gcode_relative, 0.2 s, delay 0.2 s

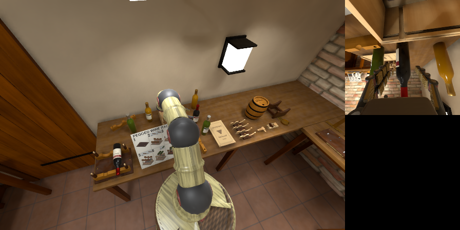R 426 -562 965, -55 -67 -50, 77 -63 0, 80. Base. Camera 30 127 1866, 42 -49 -76, -76 -65 0

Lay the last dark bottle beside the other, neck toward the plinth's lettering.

G91 G1 X-15.1 Y-19.2 Z-14.0
